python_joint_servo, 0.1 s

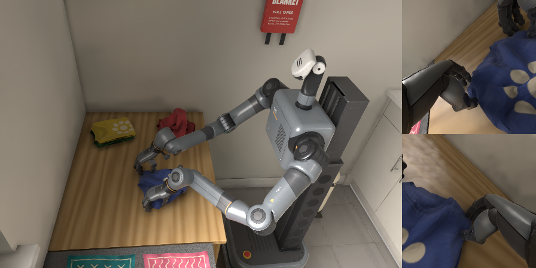R joints 39 13 -32 73 12 -71 37, 689 -80 21, -6 1 -100, 100 3 -6, 34, tips 16 21 123, 26 72 125, 6 73 125, -15 73 121. L joints 44 43 -60 94 28 -63 62, 645 115 20, -1 0 -100, -100 5 1, 42, tips 17 -17 123, 26 -76 125, 6 -76 125, -15 -76 121. Torso joints 578. Base. Camera 641 967 1156, -14 -75 -65, -99 12 8
right.servo_j([0.679, 0.219, -0.554, 1.274, 0.210, -1.234, 0.648])
right.gripper.move(0.034)
right.move_thumb(0.016, 0.021, 0.123)
right.move_index(0.026, 0.072, 0.125)
right.move_middle(0.006, 0.073, 0.125)
right.move_ring(-0.015, 0.073, 0.121)
left.servo_j([0.773, 0.742, -1.054, 1.640, 0.486, -1.093, 1.080])
left.gripper.move(0.042)
left.move_thumb(0.017, -0.017, 0.123)
left.move_index(0.026, -0.076, 0.125)
left.move_middle(0.006, -0.076, 0.125)
left.move_ring(-0.015, -0.076, 0.121)
torso.move(0.578)
base.move(0.000, 0.000, 0.000)

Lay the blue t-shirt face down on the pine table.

right.servo_j([0.680, 0.218, -0.555, 1.270, 0.211, -1.233, 0.648])
right.move_thumb(0.017, 0.024, 0.124)
right.move_index(0.026, 0.070, 0.126)
right.move_middle(0.006, 0.070, 0.125)
right.move_ring(-0.015, 0.071, 0.121)
left.servo_j([0.773, 0.742, -1.054, 1.639, 0.487, -1.092, 1.080])
left.gripper.move(0.041)
left.move_thumb(0.017, -0.020, 0.123)
left.move_index(0.026, -0.074, 0.125)
left.move_middle(0.006, -0.074, 0.125)
left.move_ring(-0.015, -0.074, 0.121)
